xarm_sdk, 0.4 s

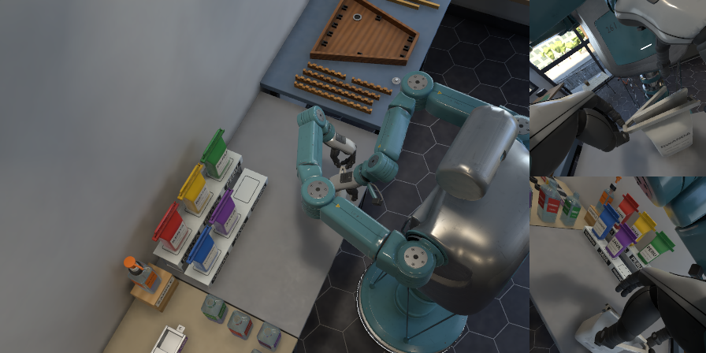R 369 123 188, 0 0 -100, 85 53 0, 77, tips 15 1 125, 21 93 126, 4 93 125. L 439 15 159, -13 15 -98, 78 63 -1, 3, tips 16 -37 124, 21 -62 125, 4 -48 123. Base. Camera 32 708 1641, 34 -30 -89, -74 -67 -6
right.set_servo_cartesian([369.1, 123.0, 187.7, -179.8, 0.0, 121.8])
right.set_gripper_position(686)
right.move_thumb(14.9, 0.8, 124.6)
right.move_index(21.3, 93.2, 125.8)
right.move_middle(4.5, 93.2, 125.3)
left.set_servo_cartesian([438.7, 14.6, 159.5, -179.3, -11.5, 128.7])
left.set_gripper_position(30)
left.move_thumb(15.7, -37.0, 124.0)
left.move_index(20.6, -62.2, 125.4)
left.move_middle(4.5, -48.5, 123.1)
base.move(0.0, 0.0, 0.0)

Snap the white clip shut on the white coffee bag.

right.set_servo_cartesian([369.2, 123.0, 160.2, -179.8, 0.0, 121.8])
right.move_thumb(15.0, 0.4, 124.5)
right.move_index(21.3, 93.5, 125.8)
right.move_middle(4.5, 93.4, 125.3)
left.set_servo_cartesian([432.8, 23.9, 159.6, -179.3, -11.5, 129.9])
left.set_gripper_position(0)
left.move_thumb(18.0, -49.8, 120.1)
left.move_index(20.0, -49.6, 121.3)
left.move_middle(4.5, -49.1, 123.0)
base.move(0.1, -0.1, 0.0)
